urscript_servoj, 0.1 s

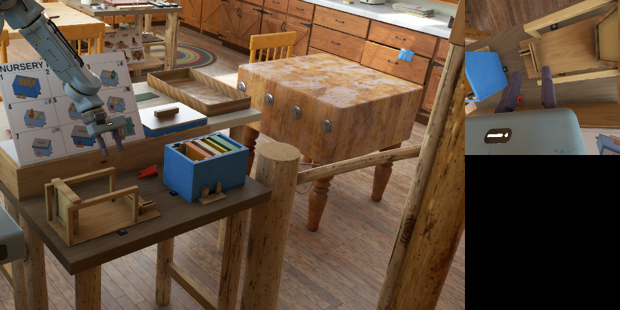R joints -48 35 -38 122 -32 40 -63, 474 28 198, 8 -54 -84, -99 4 -13, 35. Torso joints 580. Base. Camera -177 -1152 852, 63 65 -43, 75 -65 10
servoj([-0.8365, 0.6100, -0.6714, 2.1374, -0.5617, 0.6936, -1.0930])
rq_move(132)
set_torso([0.580])
set_base([0.000, 0.000, 0.0000])

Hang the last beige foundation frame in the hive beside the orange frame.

servoj([-0.9481, 0.5808, -0.7302, 2.2677, -0.5812, 0.6693, -1.0288])
set_torso([0.581])
